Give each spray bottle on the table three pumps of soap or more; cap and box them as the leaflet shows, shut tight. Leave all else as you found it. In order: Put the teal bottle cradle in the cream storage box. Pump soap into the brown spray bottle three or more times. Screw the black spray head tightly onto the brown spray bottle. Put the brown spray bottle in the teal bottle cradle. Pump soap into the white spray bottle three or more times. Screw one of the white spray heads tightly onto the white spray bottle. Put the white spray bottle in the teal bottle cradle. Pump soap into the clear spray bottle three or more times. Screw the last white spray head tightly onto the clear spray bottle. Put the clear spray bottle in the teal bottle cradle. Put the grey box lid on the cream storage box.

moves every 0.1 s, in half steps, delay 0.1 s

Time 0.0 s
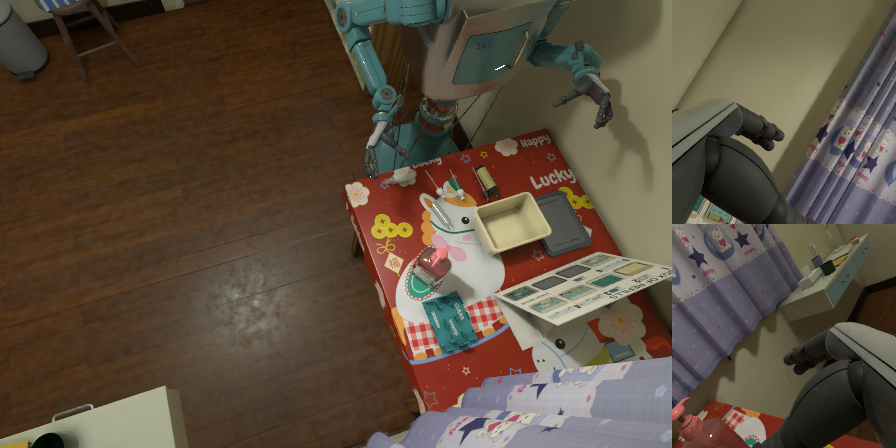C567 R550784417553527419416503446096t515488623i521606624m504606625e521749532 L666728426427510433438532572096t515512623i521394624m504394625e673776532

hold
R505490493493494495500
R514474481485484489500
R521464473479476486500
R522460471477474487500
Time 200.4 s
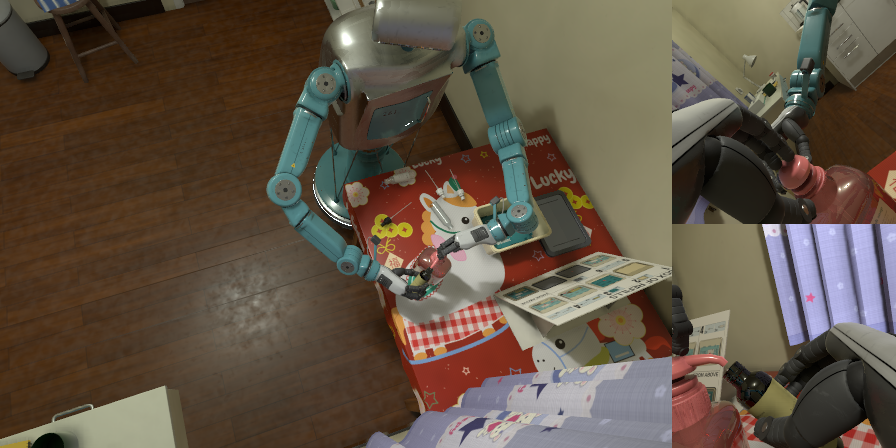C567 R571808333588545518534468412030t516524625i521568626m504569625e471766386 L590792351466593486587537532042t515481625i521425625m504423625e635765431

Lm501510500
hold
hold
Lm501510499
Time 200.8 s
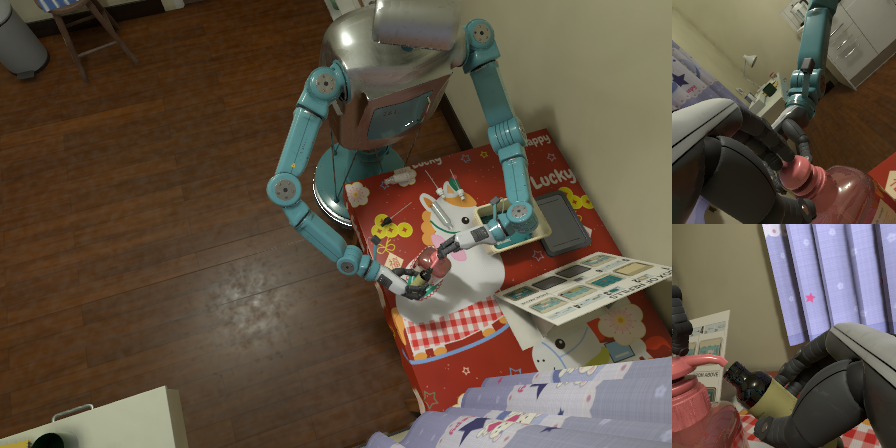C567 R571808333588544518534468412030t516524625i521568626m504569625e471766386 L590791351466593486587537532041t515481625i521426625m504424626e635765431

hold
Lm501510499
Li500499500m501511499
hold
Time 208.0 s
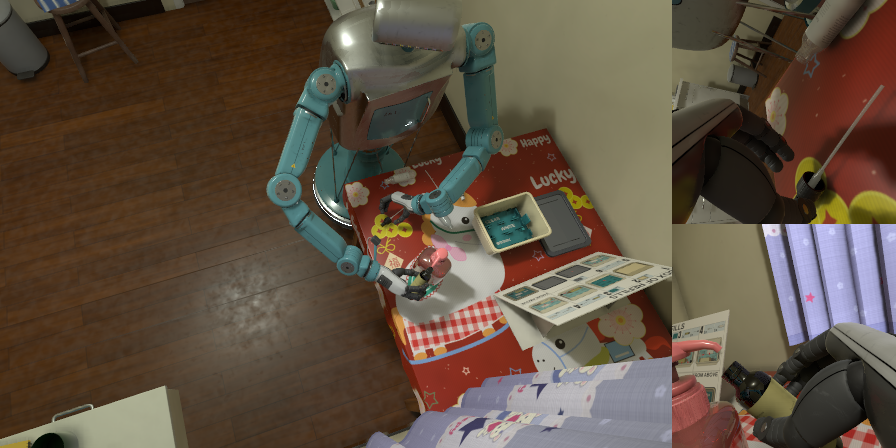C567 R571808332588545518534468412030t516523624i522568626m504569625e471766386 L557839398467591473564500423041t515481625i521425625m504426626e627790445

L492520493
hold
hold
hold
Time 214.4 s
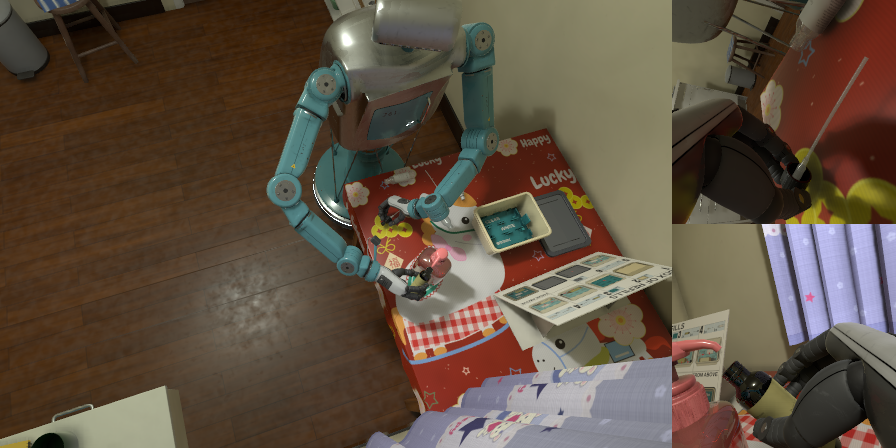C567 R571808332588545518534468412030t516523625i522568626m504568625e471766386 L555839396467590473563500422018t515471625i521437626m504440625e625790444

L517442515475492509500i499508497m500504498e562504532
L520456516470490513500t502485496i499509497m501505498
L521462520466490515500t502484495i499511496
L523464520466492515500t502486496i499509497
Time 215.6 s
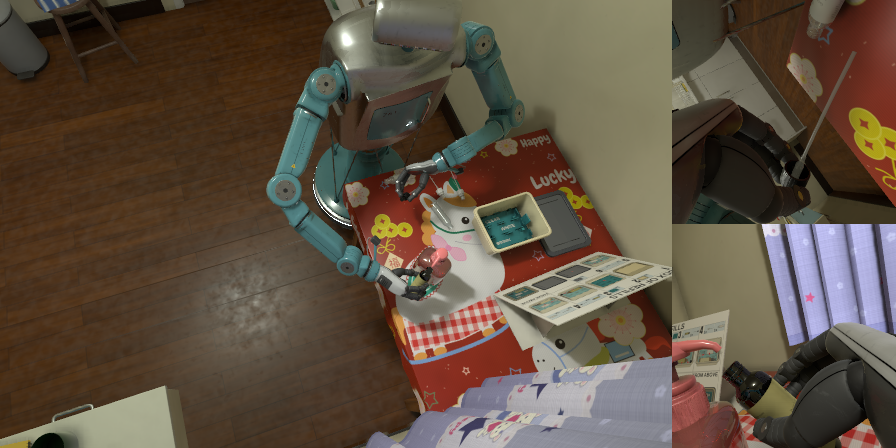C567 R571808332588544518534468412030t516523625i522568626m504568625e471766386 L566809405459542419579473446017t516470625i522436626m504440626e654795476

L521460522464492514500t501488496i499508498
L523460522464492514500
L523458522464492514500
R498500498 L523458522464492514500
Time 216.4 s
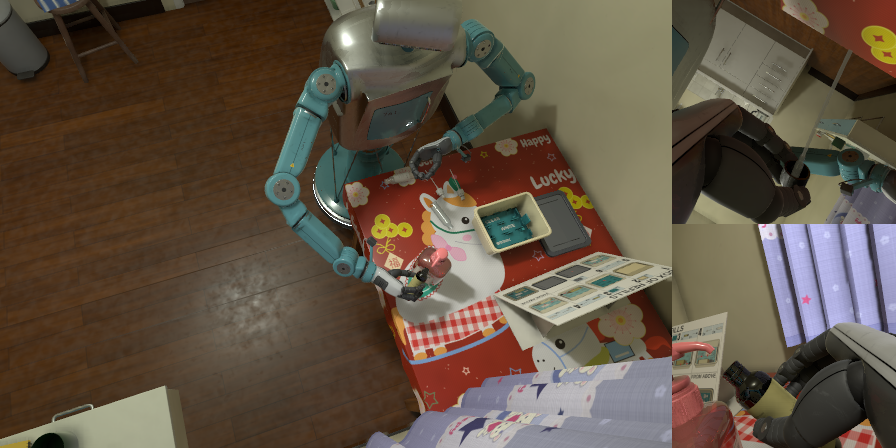C567 R567807332588543518534467412030t516523625i522568626m504568625e469765387 L576789414466487407590469471017t516469624i521436626m504440625e665788500

R464454581502494483500 L528454525466492513500t501483495i499511497m500506498
R475460591502494483500 L530454524464492514500t501488497i500508498m500504498
R486472597502494481500e448506542 L530452524465494516500t501487496i500509497
R497480601502496481500e461514539 L531450528465494516500t501485496i499510497m501505498
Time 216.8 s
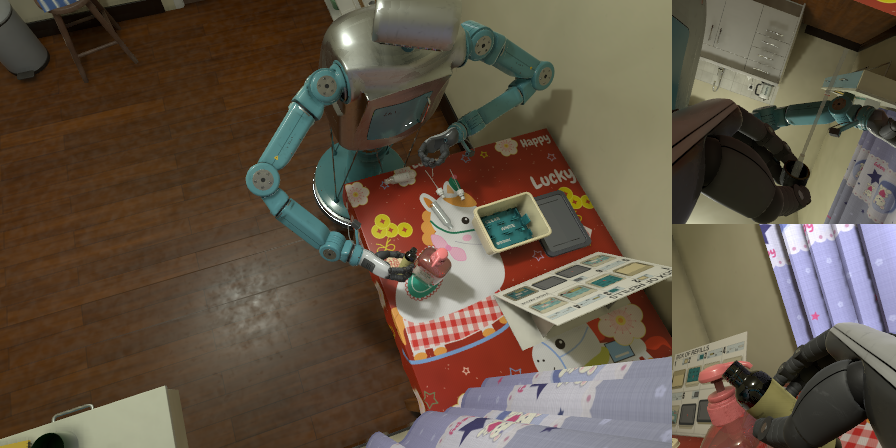C567 R559799347592533522534464413030t516523625i522568626m504568625e454764395 L582779419474461412595472484016t516469624i521436626m504441625e674776501

R510488602502498481500 L533450530465494516500t501483495i499511497
R520494604502498481500 L535450529464494514500i499511497
R530502602502500481500 L537450529464494514500e508480510
R539508598502502481500 L536452527466494515500m500506497
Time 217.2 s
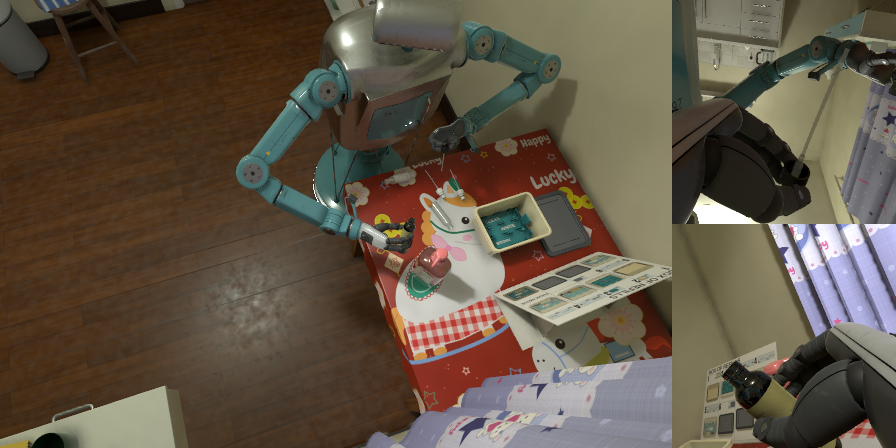C567 R561795368595520524530461413030t516523625i522568626m504568625e448769403 L590767425483438424598480494016t516469624i521436626m505440626e677771504

R549512594502504481500 L524470515478496511500
R558514590502504481500 L509490504
R565516582502504483500e552578532 Lt500486496i500510497m500505498
R570518577502506483500e563578536 L500500500t500489497i500508498m500504499
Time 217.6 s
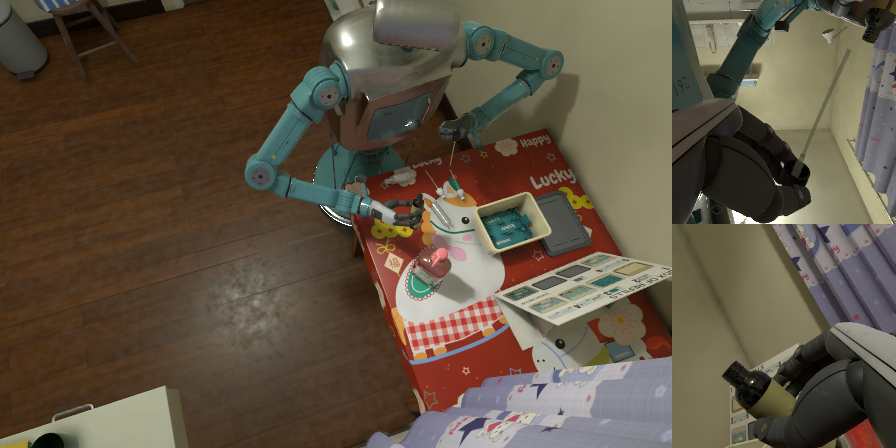C567 R571797388597507521522459411030t516523625i522568626m504568625e453784411 L595760429490425434599486500016t516469624i521436626m504441625e678769505

R577518571502508483500e576578541 Lt500488497
R584516566501510484500e588574547 Lm500504498
R590516556501510485500e598566546
R586514547501510485500e597554543
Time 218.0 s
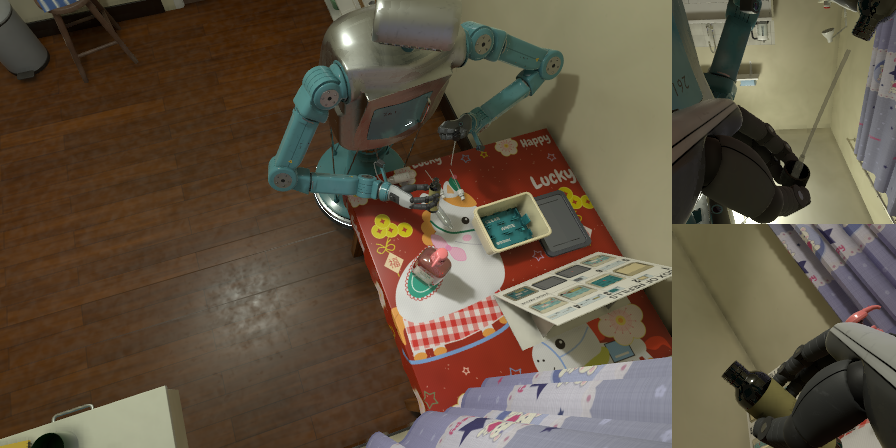C567 R587800403599494516512458410030t516523625i522568626m504568625e468800419 L595760429490425434599487500017t516469625i522436626m504440626e677769505

R555508529e565530527
R521504510502502498500e524510509 L500500500
hold
R498500500500500500500
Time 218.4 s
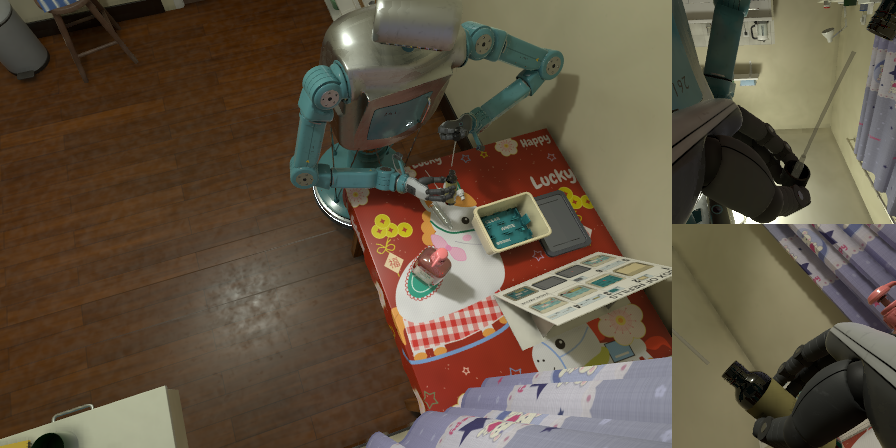C567 R599801409599487511504458409030t516523625i522568626m504568625e482808425 L595760429490425434599487500017t516470625i522436626m504440625e677769505

R500498500
R500500500t502522494i498486496m501494498
hold
hold
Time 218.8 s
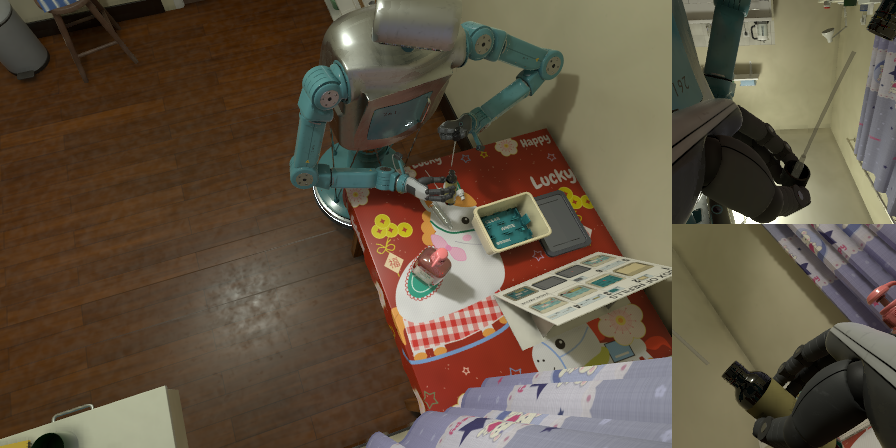C567 R599801409599487511504458409030t516523625i522568626m504568625e482808425 L595760429490425434599487500017t516470625i522436626m504440625e677769505

hold
hold
hold
hold
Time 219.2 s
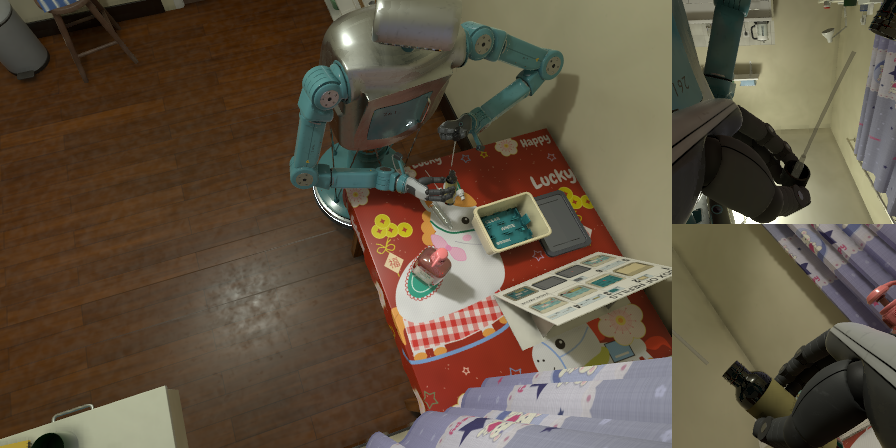C567 R599802409599487511504458409030t516523625i520568626m505568625e482808425 L595760429490425434599487500017t516470625i522436626m504440625e677769505

hold
hold
hold
hold
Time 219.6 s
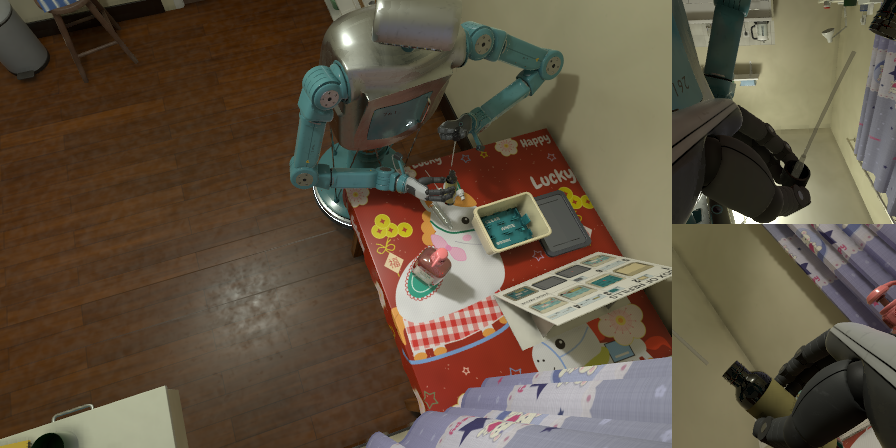C567 R599802409599487511504458409030t516523625i520568626m505568625e482808425 L595760429490425434599487500017t516470625i522436626m504440625e677769505

hold
hold
hold
hold
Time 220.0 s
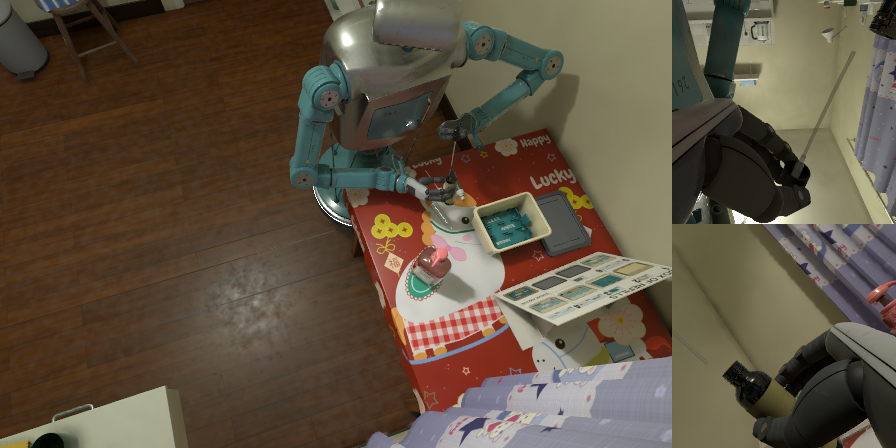C567 R599802409599487511504458409030t516523625i520568626m505568625e482808425 L595760429490425434599487500017t516470625i522436626m504440625e677769505

hold
hold
hold
hold
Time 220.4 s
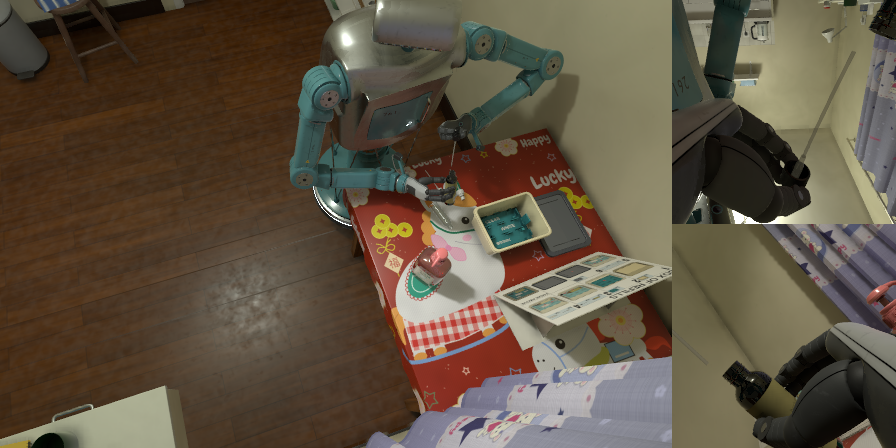C567 R599802409599487511504458409030t516523625i520568626m505568625e482808425 L595760429490425434599487500017t516470625i522436626m504440625e677769505

hold
hold
Rt501521494i500486496
hold
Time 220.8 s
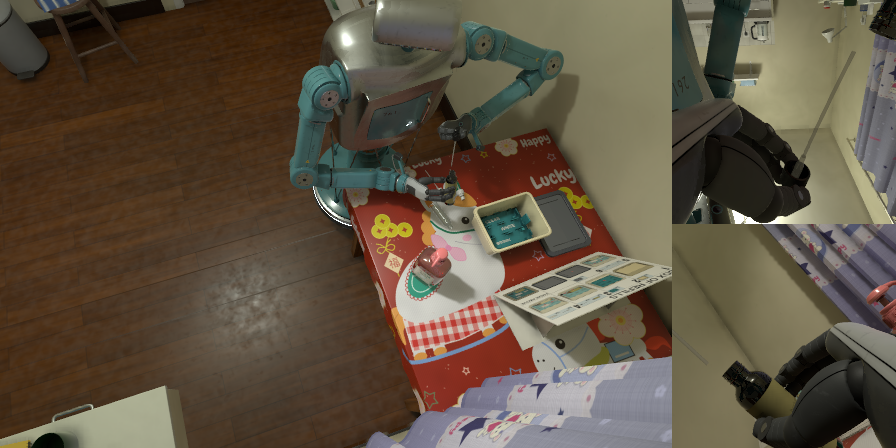C567 R599802409599487511504458409030t516523625i520568626m505568625e482808425 L595760429490425434599487500017t516470625i522436626m504440625e677769505

hold
hold
hold
hold
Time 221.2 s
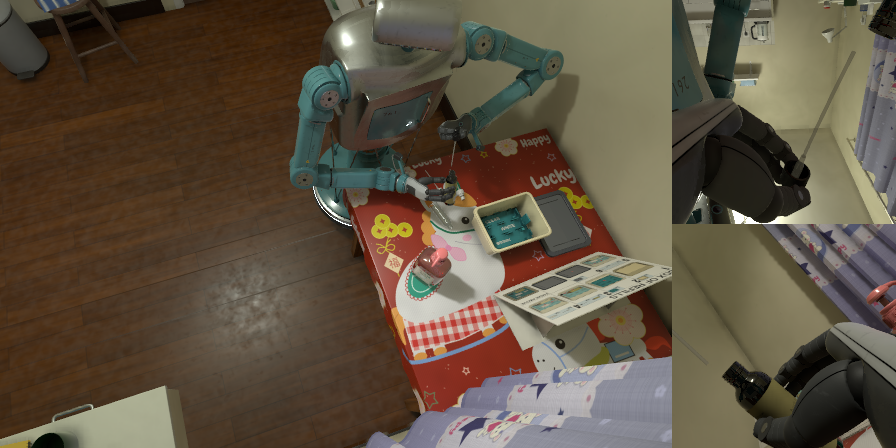C567 R599802409599487511504458409030t516523625i521568626m505568625e482808425 L595760429490425434599487500017t516470625i522436626m504440625e677769505

hold
hold
hold
hold
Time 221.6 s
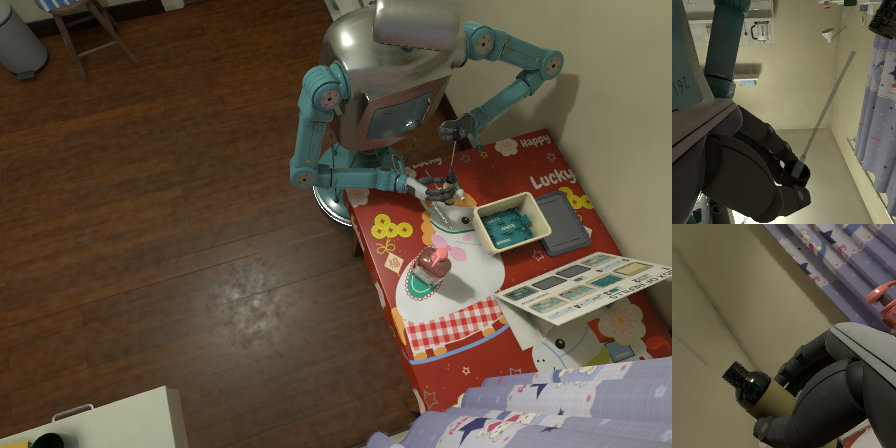C567 R599802409599487511504458409030t516523625i521568626m505568625e482808425 L595760429490425434599487500017t516470625i522436626m504440625e677769505

Lt502487496
hold
hold
hold
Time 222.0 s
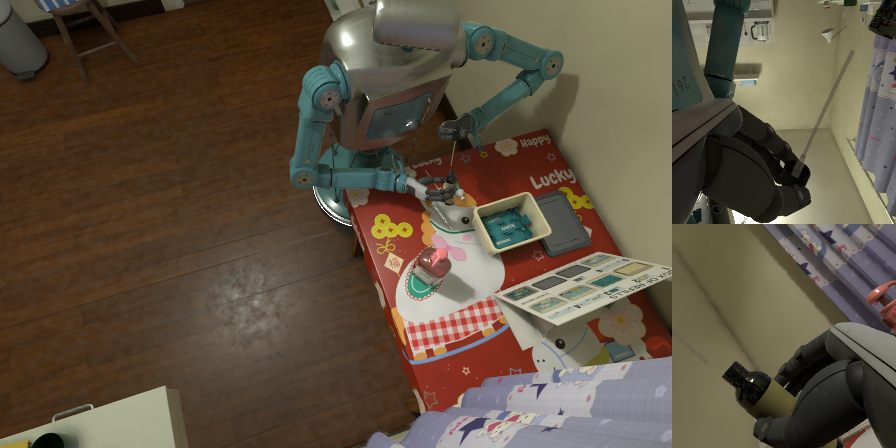C567 R599802409599487511504458409030t516523625i521568626m505568625e482808425 L595760429490425434599487500016t516469625i522436626m504440625e677769505

hold
hold
hold
hold
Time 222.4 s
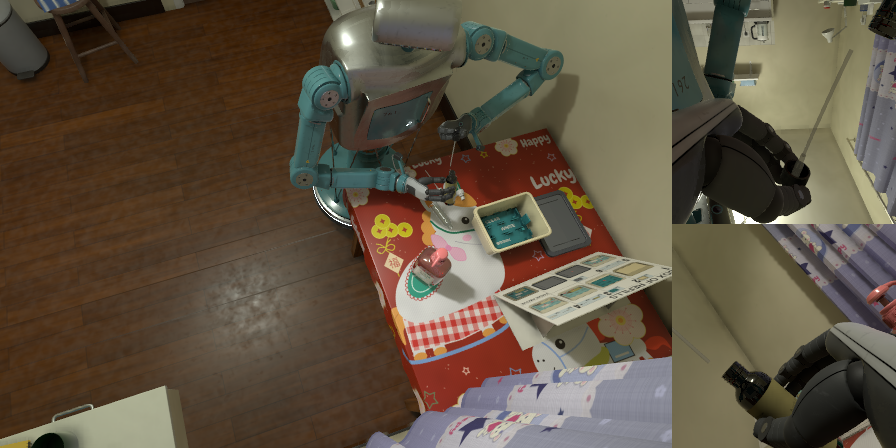C567 R599802409599487511504458409030t516523625i521568626m505568625e482808425 L595760429490425434599487500016t517469624i522436626m504440625e677769505

hold
hold
hold
hold
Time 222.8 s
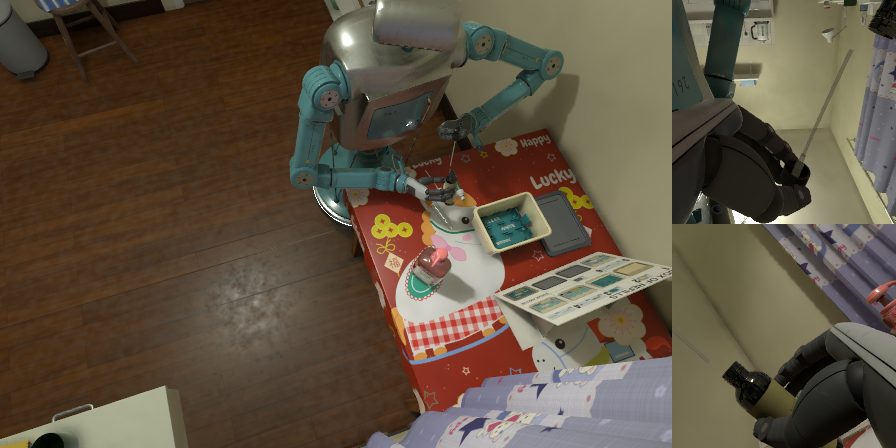C567 R599802409599487511504458409030t516523625i521568626m505568625e482808425 L595760429490425434599487500016t517469624i522436626m504440625e677769505

hold
hold
hold
Lt500488497
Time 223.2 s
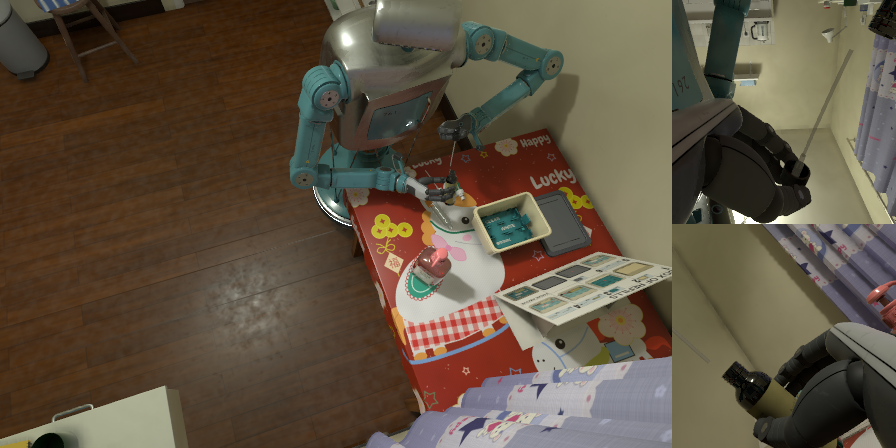C567 R599802409599487511504458409030t516523625i521568626m505568625e482808425 L595760429490425434599487500016t517469624i522436626m504440625e677769505

hold
hold
hold
hold
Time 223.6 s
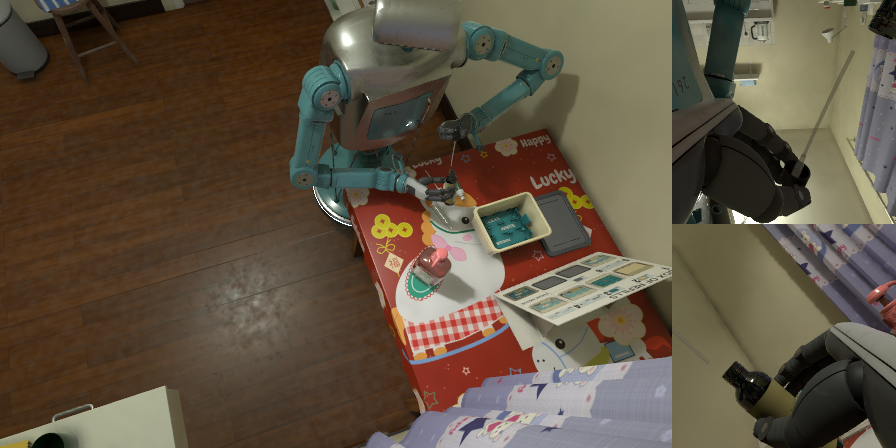C567 R599802409599487511504458409030t516523625i521568626m505568625e482808425 L595760429490425434599487500017t516469625i522436626m504440625e677769505

hold
hold
hold
hold
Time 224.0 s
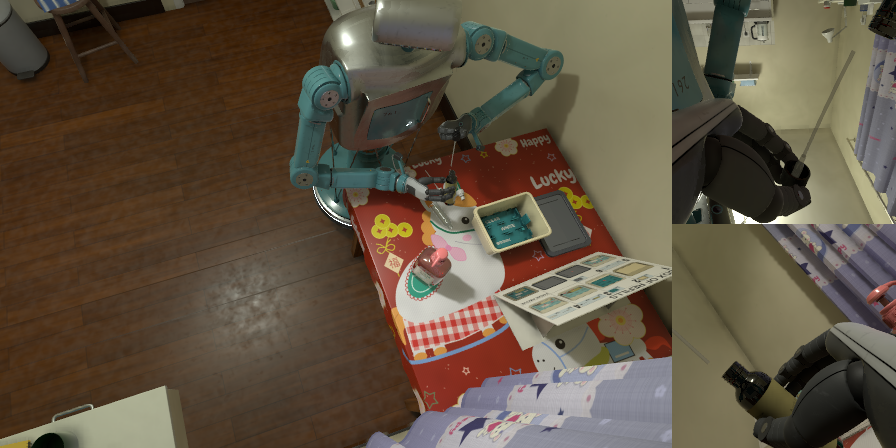C567 R599802409599487511504458409030t516523625i521568626m505568625e482808425 L595760429490425434599487500017t516469625i522436626m504440625e677769505

hold
hold
hold
hold
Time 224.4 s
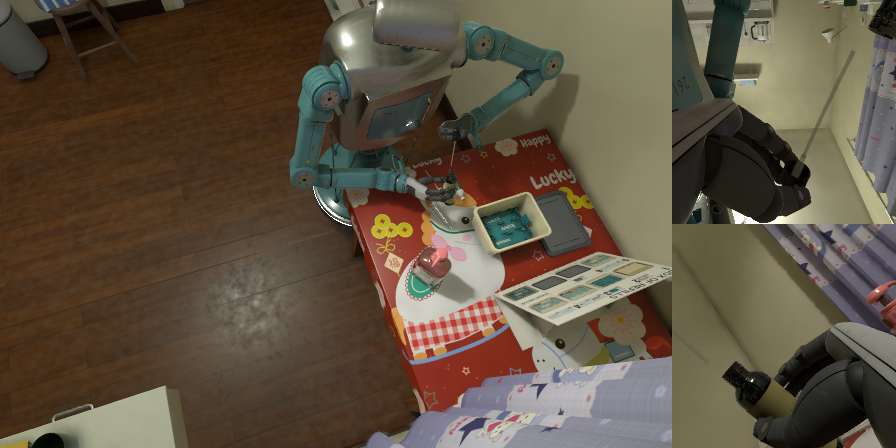C567 R599802409599487511504458409030t516523625i521568626m505568625e482808425 L595760429490425434599487500017t516469625i522436626m504440625e677769505

hold
hold
hold
hold
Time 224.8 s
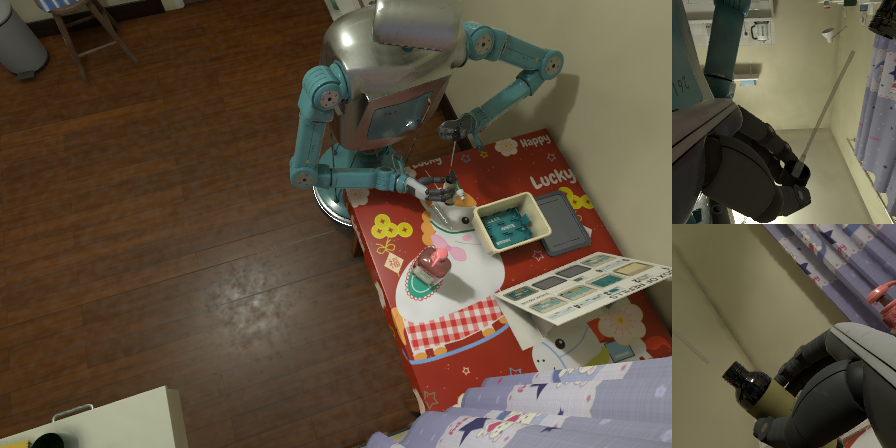C567 R599802409599487511504458409030t516523625i521568626m505568625e482808425 L595760429490425434599487500017t516469625i522436626m504440625e677769505

hold
hold
hold
L499510494490498494500
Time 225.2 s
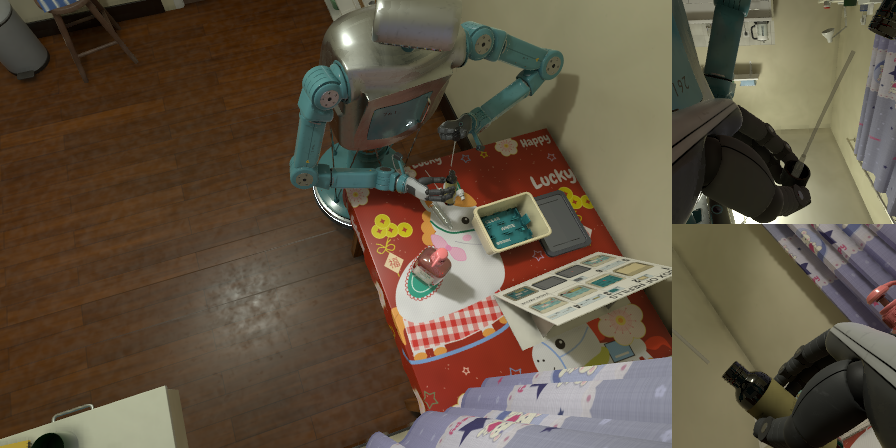C567 R599802409599487511504458409030t516523625i521568626m505568625e482808425 L595760429490425434599487500017t516469625i522436626m504440625e677769505

L500520490483498489500
L503526485488498492500
L505532485
L504538483
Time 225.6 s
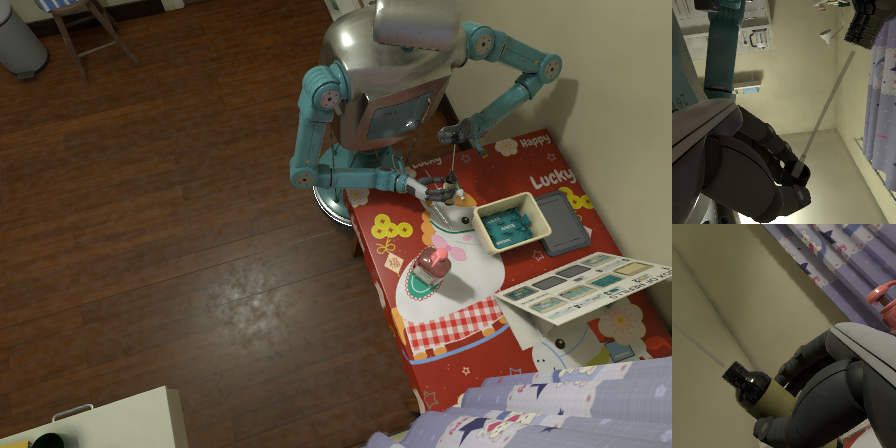C567 R599802409599487511504458409030t516523625i521568626m505568625e482808425 L595763428487421440598482502017t516469625i522436626m504440625e677771503

L506544482
L506546480500500500500
L506546480
L506546478
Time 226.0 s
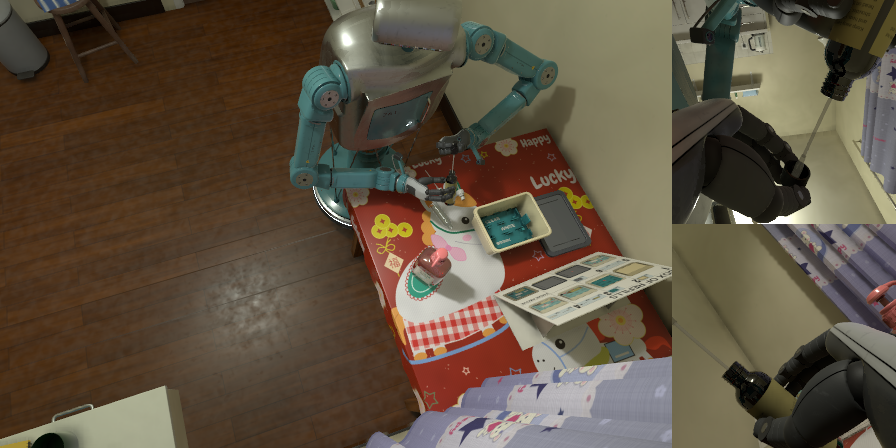C567 R599802409599487511504458409030t516523625i521568626m505568625e482808425 L596772424487421440598482502017t516469625i522436626m504440625e675775500

Rm499494497 L506546478e489518476
L506548480
L506544480t500487496i499508497m501504499
L503528487
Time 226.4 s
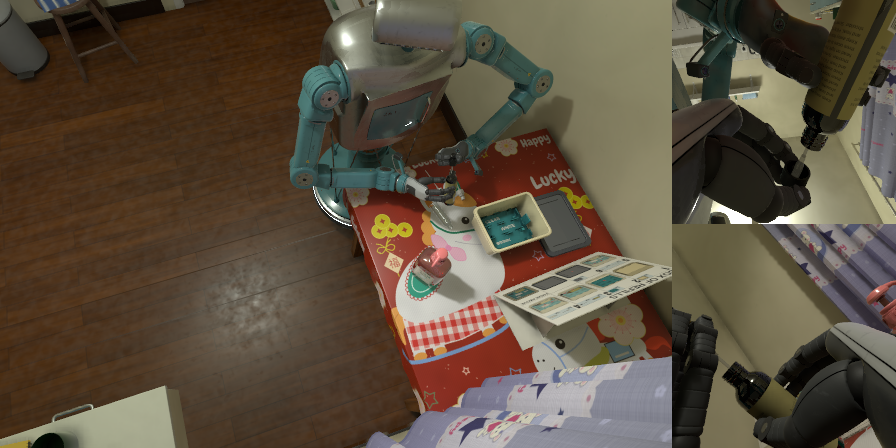C567 R599802409599487511504458409029t516523625i521568626m504568624e482807425 L598782419487421440598482502017t516469625i522436626m504440625e672779495

hold
Li499508498
Lt502488496
hold
